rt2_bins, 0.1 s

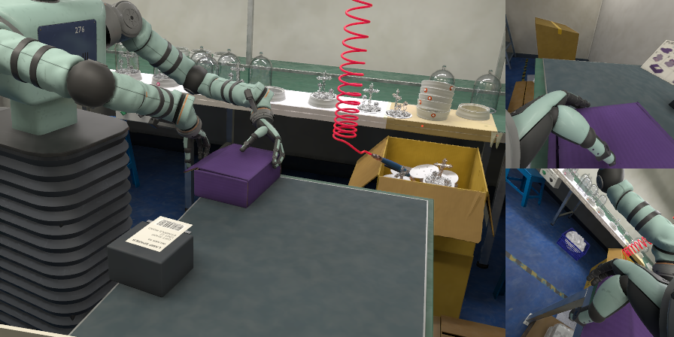R 356 162 869, 0 1 -100, -5 100 1, 54, tips 13 6 104, 17 72 105, 3 73 106. L 524 207 906, -8 -83 -55, -97 -5 22, 81, tips 12 7 103, 18 -88 105, 3 -89 106. Base. Camera 1097 -949 1416, -42 82 -39, 88 47 4

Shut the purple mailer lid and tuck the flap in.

0 132 128 131 128 128 128 86 128 128 128 128 128 128 128 128 128 129 128 130 127 138 128 0 127 128 128 128 128 128 128 128 128 128 128 128
